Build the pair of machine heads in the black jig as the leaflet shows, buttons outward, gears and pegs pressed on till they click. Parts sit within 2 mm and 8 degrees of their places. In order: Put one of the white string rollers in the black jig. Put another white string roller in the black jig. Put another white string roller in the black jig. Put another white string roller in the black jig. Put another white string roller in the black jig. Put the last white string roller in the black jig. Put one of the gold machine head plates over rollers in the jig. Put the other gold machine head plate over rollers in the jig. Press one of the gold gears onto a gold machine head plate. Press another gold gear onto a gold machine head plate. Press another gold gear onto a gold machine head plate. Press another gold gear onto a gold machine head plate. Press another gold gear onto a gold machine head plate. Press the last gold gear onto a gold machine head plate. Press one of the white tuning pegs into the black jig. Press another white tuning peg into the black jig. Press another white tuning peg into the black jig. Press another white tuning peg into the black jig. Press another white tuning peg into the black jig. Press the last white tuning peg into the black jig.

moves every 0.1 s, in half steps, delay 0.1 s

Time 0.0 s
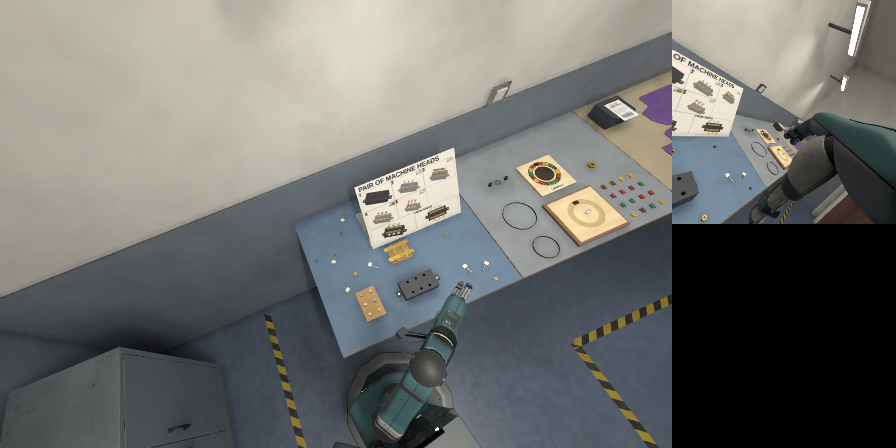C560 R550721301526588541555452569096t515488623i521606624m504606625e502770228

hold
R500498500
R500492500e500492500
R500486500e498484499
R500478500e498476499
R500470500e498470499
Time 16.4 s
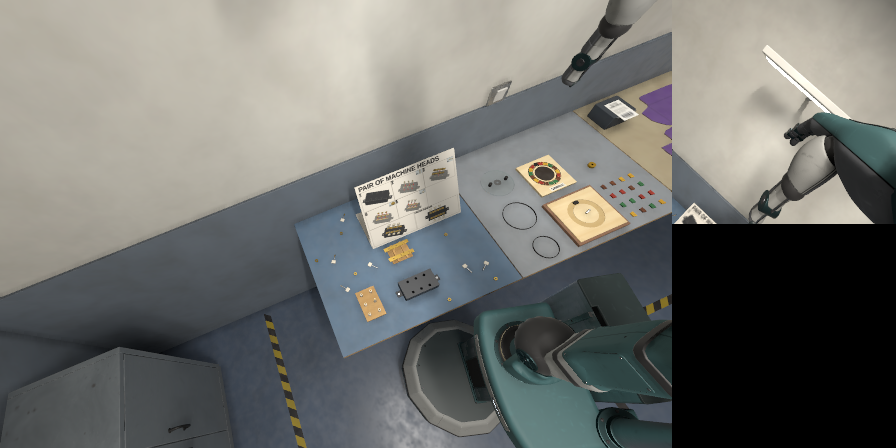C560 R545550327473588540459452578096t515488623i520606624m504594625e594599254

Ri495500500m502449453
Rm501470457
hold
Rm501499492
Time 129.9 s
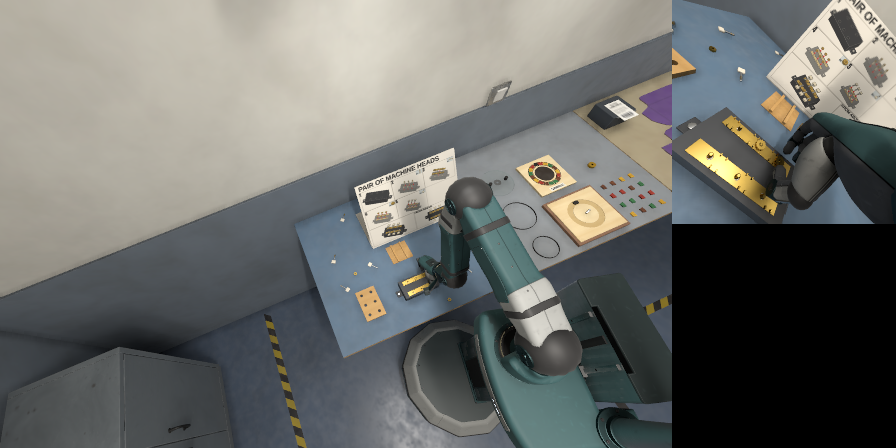C560 R546793349501600494462506592012t517528606i518566608m506544574e553652341

R442476522502488501500
R416492529501484503500
R402500529501482503500
R395500524502482504500
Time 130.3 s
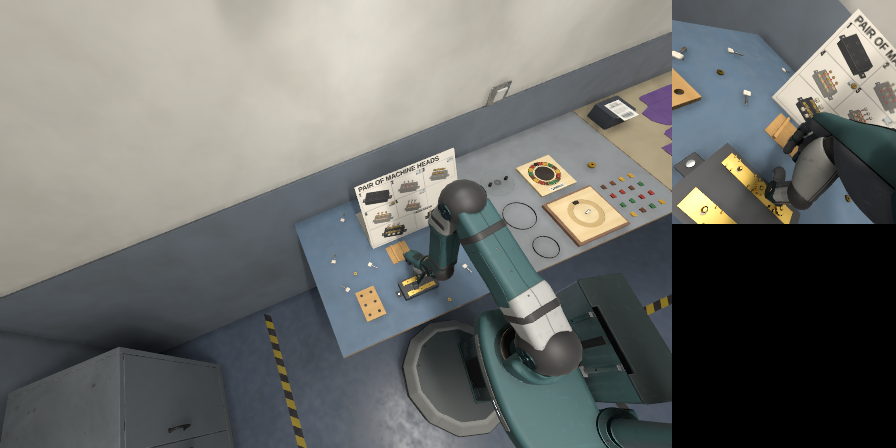C560 R530790355500600495452505588014t517526606i518566608m506544574e546648336

R394498516502482504500
R394498509502482504500
R392500503502482504500
R393500499502482504500
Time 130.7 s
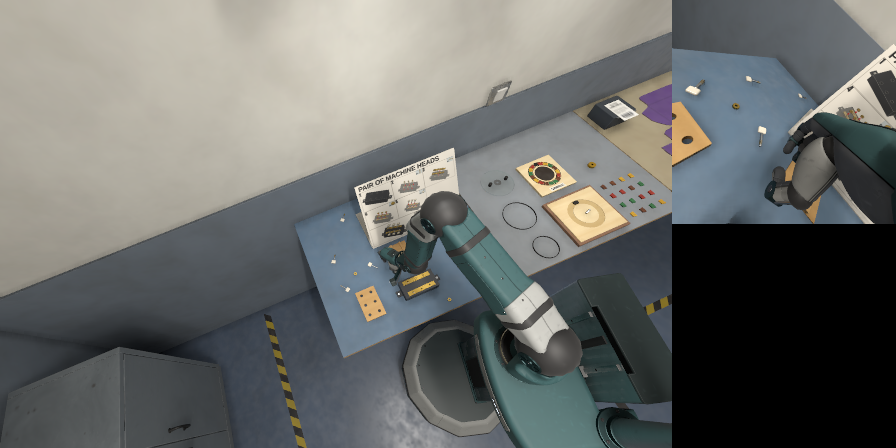C560 R509790357499600496442503581014t517526606i518566608m506544574e538649331

R393498494502482504500
R395500488501484503500
R412512485501486503500
R431526485501490503500
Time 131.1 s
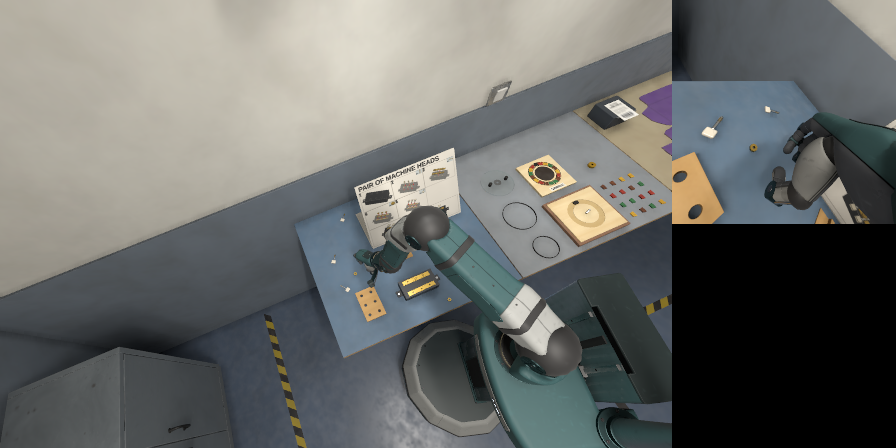C560 R487790356498600496432501573014t517526606i518566608m506544574e528652324

R458534491501494503500
R482534495
R495526497
R498516499
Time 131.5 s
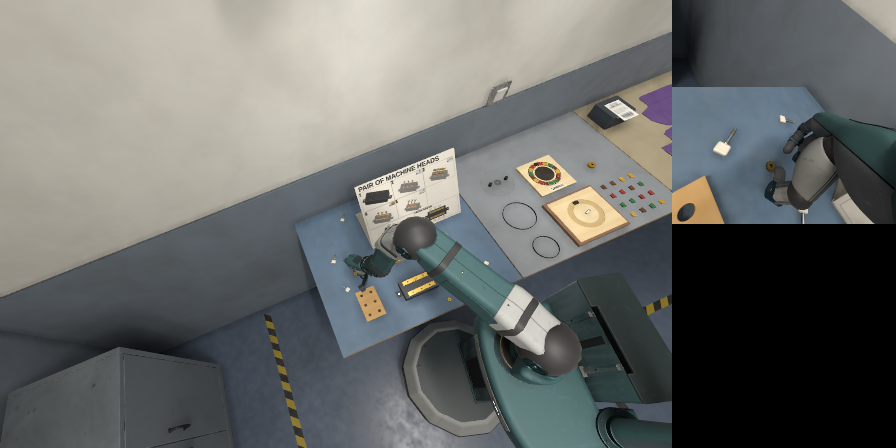C560 R479798355497600496429500570014t517526606i518566608m506544574e523661323

R498506499
hold
hold
hold
R500508500
